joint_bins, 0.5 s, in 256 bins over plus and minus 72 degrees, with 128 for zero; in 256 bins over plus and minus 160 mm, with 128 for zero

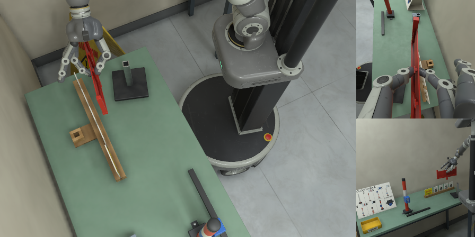R joints 11 25 3 96 16 82 -53, 617 87 299, 2 61 -79, 100 4 6, 4, tips 0 -14 175, 30 101 173, 0 13 177, -30 97 175. Torso joints 761. Base. Camera 483 737 1310, -10 -39 -92, -98 20 2

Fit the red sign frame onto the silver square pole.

141 107 122 153 128 130 117 0 128 128 128 128 125 129 128 128 128 128 128 128 128 128 128 128
